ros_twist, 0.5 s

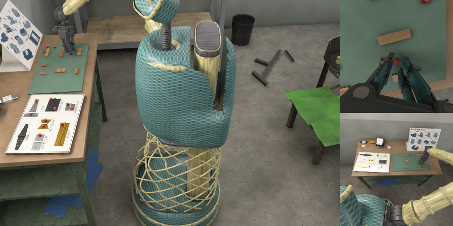R 683 -495 50, -1 0 -100, -39 -92 0, 20. Base. Camera -41 1354 1208, 4 -74 -67, -100 -5 0

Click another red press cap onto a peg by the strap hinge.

twist: {linear: {x: -0.001, y: 0.001, z: -0.025}, angular: {x: 0.00, y: 0.00, z: 0.00}}
gripper: {position: 0.014}
cmd_vel: {linear: {x: 0.000, y: 0.000}, angular: {z: 0.000}}
